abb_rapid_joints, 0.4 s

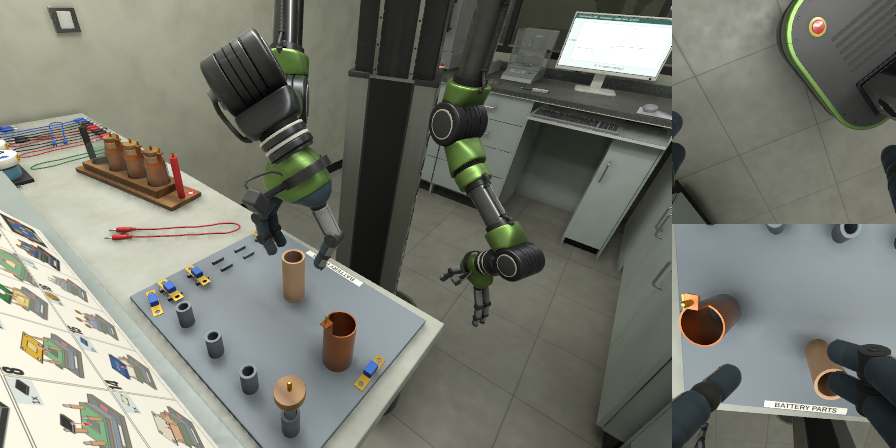R joints -20 23 93 34 -93 127, 565 23 1029, 0 -1 -100, -13 -99 1, 57, tips 0 -37 145, 12 37 147, -12 37 147. L joints 46 -12 69 -1 -106 0, 167 316 674, -11 -10 -99, -69 -71 15, 126, tips 0 75 145, 12 -74 147, -12 -74 147. Torso joints 733. Base. Camera 912 194 1337, -79 -26 -56, -35 93 6
T_ROB_R: MoveAbsJ [-20.3,22.5,92.6,34.3,-93.0,126.6], vmax, fine, tool0;
T_ROB_R: g_MoveTo 57.0;
T_ROB_R: Set_thumb [0.0,-37.4,145.3];
T_ROB_R: Set_index [11.5,36.6,146.6];
T_ROB_R: Set_middle [-11.5,36.6,146.6];
T_ROB_L: MoveAbsJ [46.3,-11.6,69.3,-1.1,-106.0,-0.4], vmax, fine, tool0;
T_ROB_L: g_MoveTo 126.1;
T_ROB_L: Set_thumb [0.0,75.2,145.4];
T_ROB_L: Set_index [11.5,-74.1,146.5];
T_ROB_L: Set_middle [-11.5,-74.1,146.5];
Set_torso [732.5];
Set_base [0.0,0.0,0.0];

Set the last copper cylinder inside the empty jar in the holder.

T_ROB_R: MoveAbsJ [-26.4,32.4,74.4,34.9,-86.6,121.1], vmax, fine, tool0;
T_ROB_R: g_MoveTo 57.1;
T_ROB_R: Set_thumb [0.0,-37.1,145.8];
T_ROB_R: Set_index [11.5,37.0,146.8];
T_ROB_R: Set_middle [-11.5,37.0,146.7];
T_ROB_L: MoveAbsJ [46.3,-11.7,69.3,-1.1,-106.0,-0.5], vmax, fine, tool0;
Set_base [0.0,0.1,0.0];
